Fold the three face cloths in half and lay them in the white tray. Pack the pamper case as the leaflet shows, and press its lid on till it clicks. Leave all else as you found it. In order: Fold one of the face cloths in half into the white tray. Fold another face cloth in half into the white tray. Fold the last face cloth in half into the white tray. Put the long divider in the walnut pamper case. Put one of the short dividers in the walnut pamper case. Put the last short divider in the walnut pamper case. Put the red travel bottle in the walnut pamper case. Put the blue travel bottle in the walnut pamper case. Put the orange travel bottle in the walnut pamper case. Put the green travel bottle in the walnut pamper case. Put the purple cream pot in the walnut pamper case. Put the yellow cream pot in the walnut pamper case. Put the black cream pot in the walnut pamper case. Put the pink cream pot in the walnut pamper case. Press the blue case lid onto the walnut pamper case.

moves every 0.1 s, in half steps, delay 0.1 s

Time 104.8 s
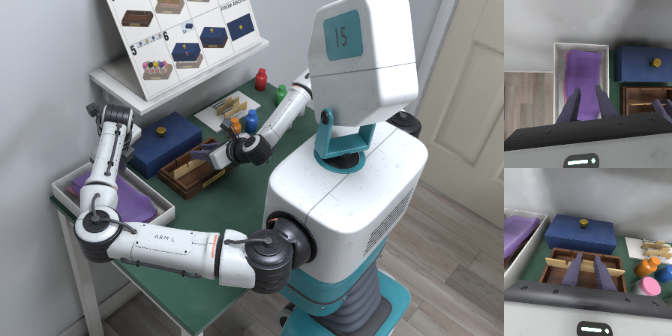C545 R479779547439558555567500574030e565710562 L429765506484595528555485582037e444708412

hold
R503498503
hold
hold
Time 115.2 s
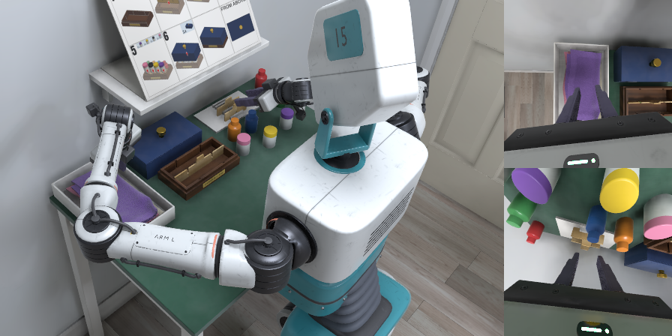C545 R509773605439556556435506424044e624721563 L429765506484595528555485582037e444708412

R483532532497510511500
R489522524498508507500
R494510511
hold
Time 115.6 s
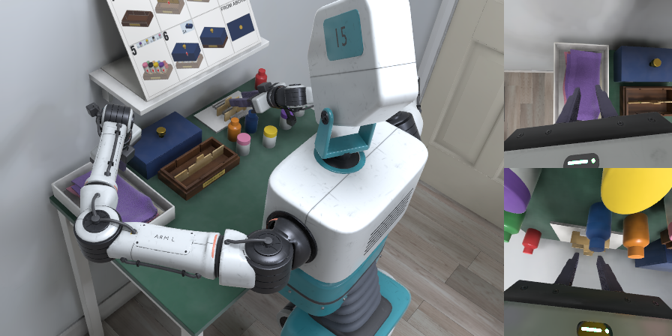C545 R507779611439553559431500428044e621725563 L429765506484595528555485582037e444708412

hold
R497504503
R493510507500500500496
R490514510e492528494
R490518510500500500495e493544487
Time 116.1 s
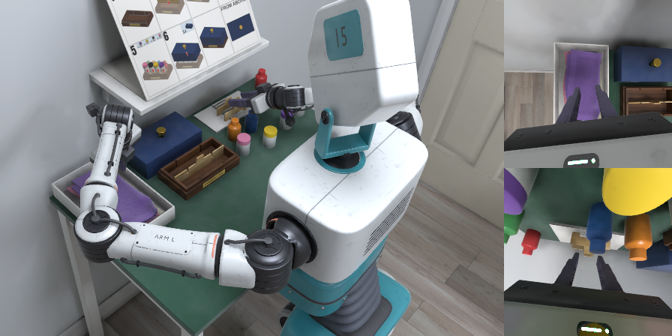C545 R505780612439553559431500428044e619728563 L429765506484595528555485582037e444708412

R493522507e495548483
R496518504e499546482
R499516501e501540483
R499512501e499532484
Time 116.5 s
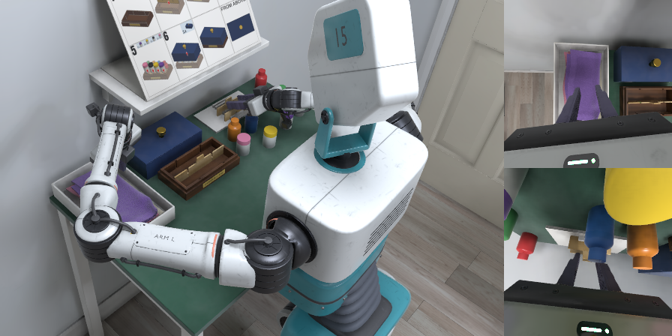C545 R504784613439553558431500428039e618738559 L429765506484595528555485582037e444708412

Re500520489
hold
hold
R500500500500500500461
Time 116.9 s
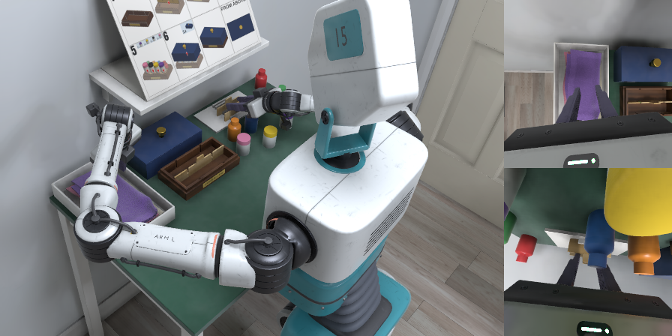C545 R504785613439553559431500428039e618740558 L429765506484595528555485582037e444708412

hold
hold
hold
hold
hold
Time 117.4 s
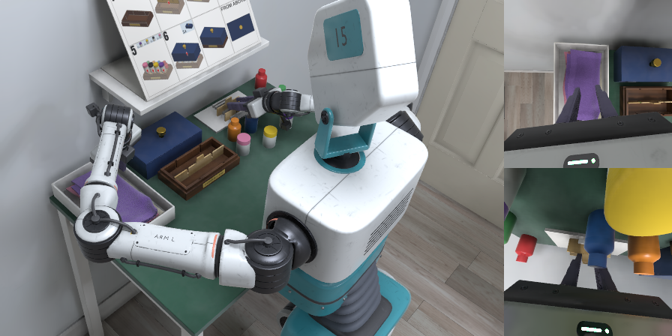C545 R504785613439553559431500428030e618740558 L429765506484595528555485582037e444708412

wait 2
R500496500
R500490500
R500480500
R501472499
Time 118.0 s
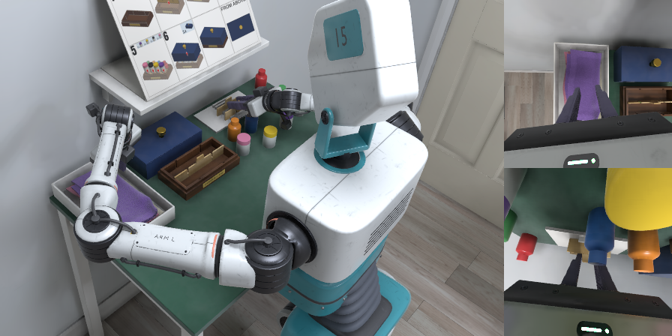C545 R504784613439553559431500428030e618740558 L429765506484595528555485582037e444708412

R503460497
R504448496
R506442492
R507442490500498500500
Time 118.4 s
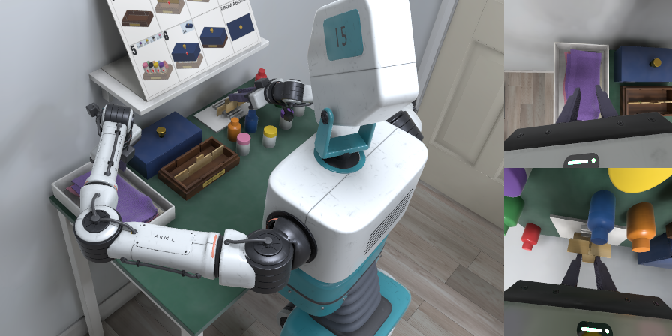C545 R505772612439553559431500428030e620735560 L429765506484595528555485582037e444708412

R506456483500494500500
R504474475499488501500
R494486453499482501500
R482494432500476500500e517480501
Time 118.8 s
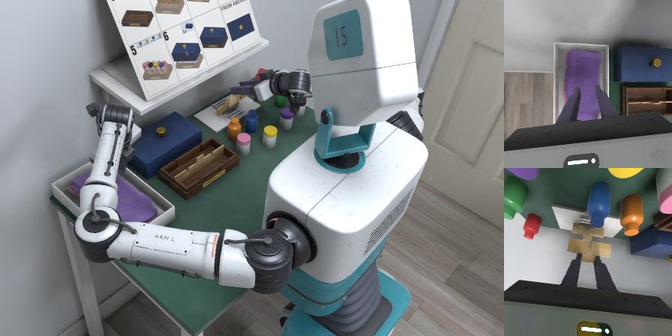C545 R506765606434553553437500422030e625730560 L429765506484595528555485582037e444708412

R474496417500474500500
R472498411500474500500
R472502414500472500500
R471500423500472500500
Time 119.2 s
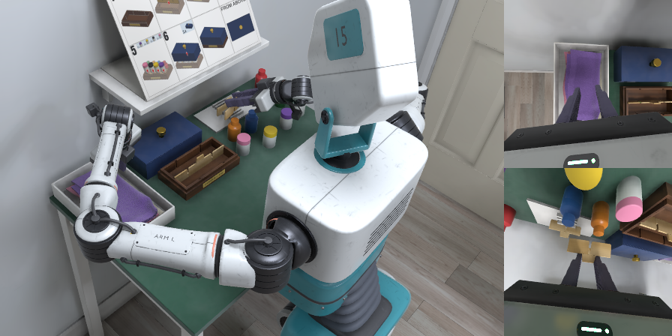C545 R500765587425553539454500411030e626729560 L429765506484595528555485582037e444708412

R473500427500474500500
R473502427500474500500
R474504426499472501500
R474504428499472501500
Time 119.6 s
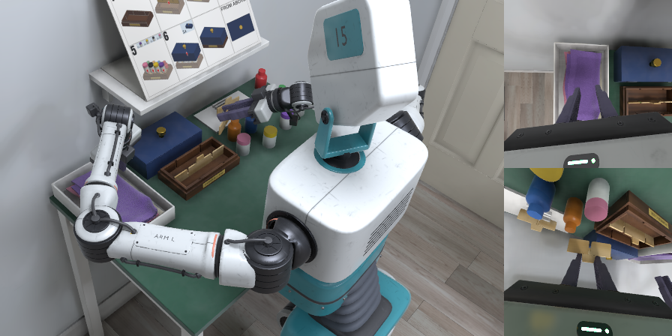C545 R494765571418553523473500404030e624730560 L429765506484595528555485582037e444708412

R473504433500474500500e481502506
R471504437499474499500
R469504441499474499500
R468506445500474500500
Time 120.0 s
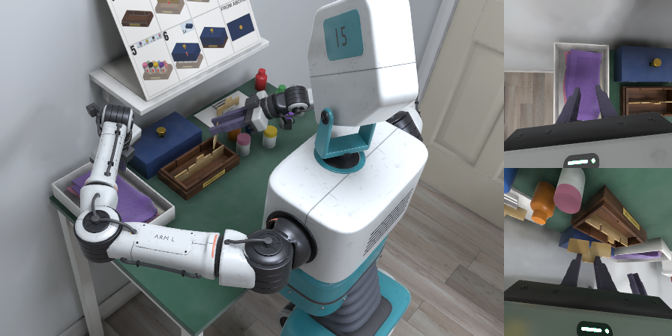C545 R487766556416553506493500400030e619731562 L429765506484595528555485582037e444708412

R463506449500474500500
R461506449500474500500
R461508449500474500500
R462508451500474500500
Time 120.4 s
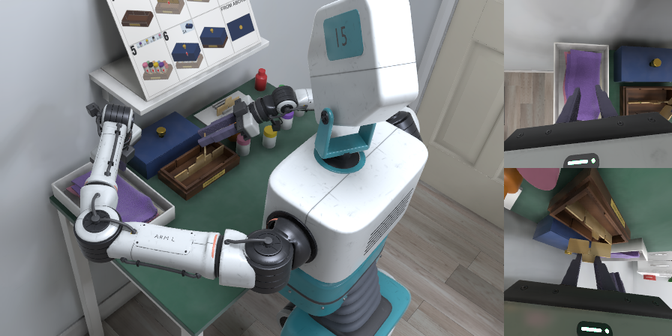C545 R479768545416553489513500401030e610733563 L429765506484595528555485582037e444708412

R466510455500474500500e456500506
R472510461500474500500
R478510471500474500500
R487512480500472500500
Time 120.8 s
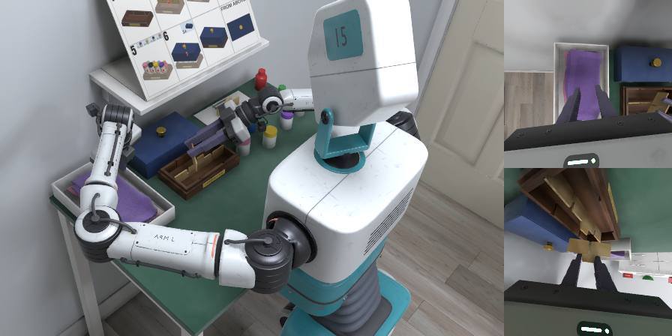C545 R472770536420553472533500406030e601734564 L429765506484595528555485582037e444708412

R492512488500472500500
R493512493500474500500
R495514494500474500500
R496514496500474500500
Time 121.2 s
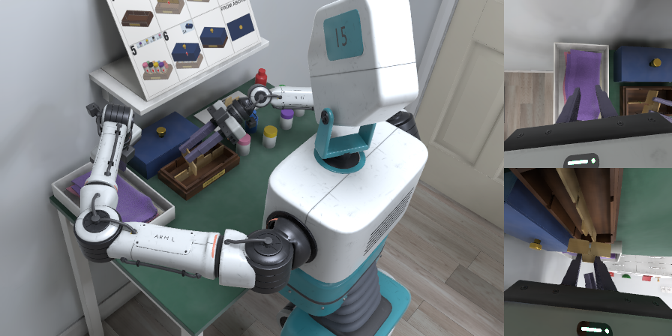C545 R471773534428553456552500414030e595737563 L429765506484595528555485582037e444708412

R499510496500474500500
R500506497501476501500
R500504497501476501500
R503502497500478500500
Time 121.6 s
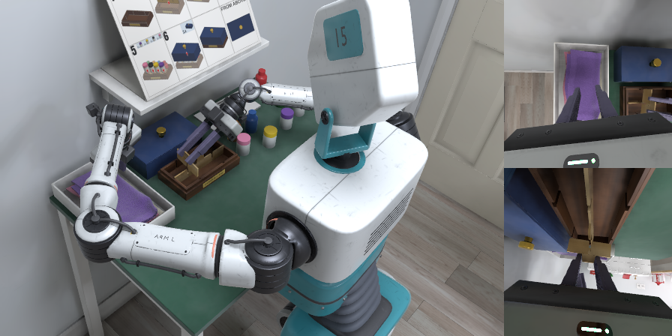C545 R470775533437553443567500426030e587739561 L429765506484595528555485582037e444708412

R501500499500484500500
R501500499500490500500
R501502499500494500500
hold
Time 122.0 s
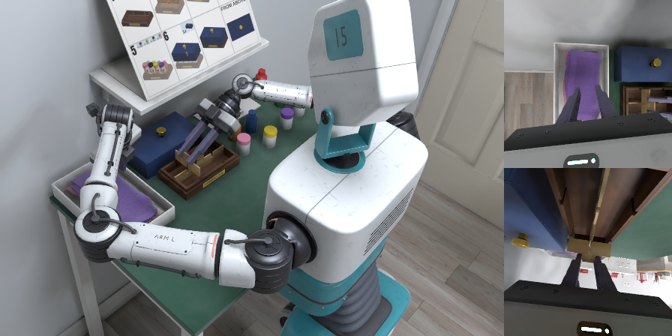C545 R471775533443553437574500433030e583739560 L429765506484595528555485582037e444708412

hold
R500502500
R500504500499500499500
R500508500
R500508500
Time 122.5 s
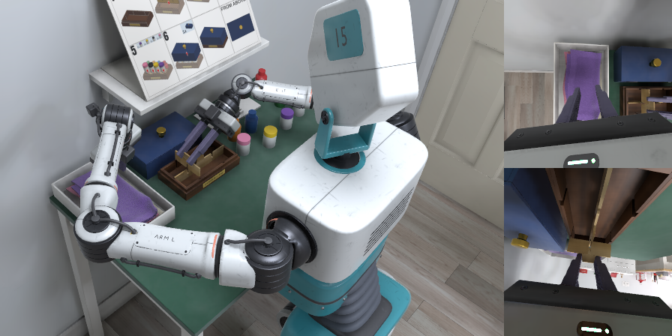C545 R471775533443553437574499433030e583739560 L429765506484595528555485582037e444708412

R501508499
R500506497
R500506500
R500506500
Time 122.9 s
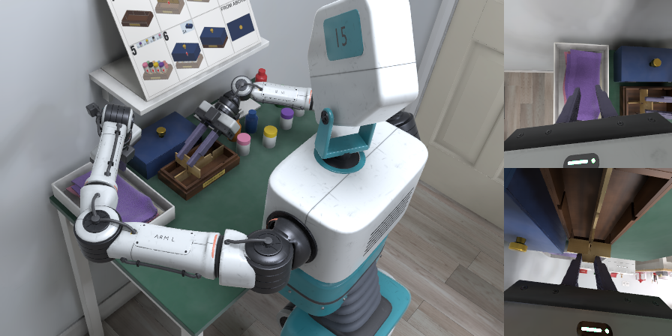C545 R471777533443553437574499433030e583740560 L429765506484595528555485582037e444708412

R500506500
R500506500
R500504500
hold
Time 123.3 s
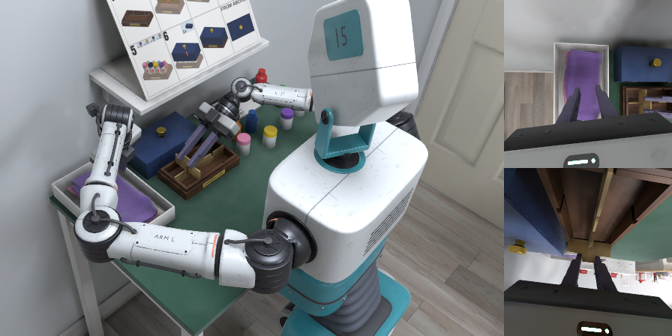C545 R471778533443553437574499433030e583740559 L429765506484595528555485582037e444708412

hold
R500504500
R500510500
R500512500
R500510500
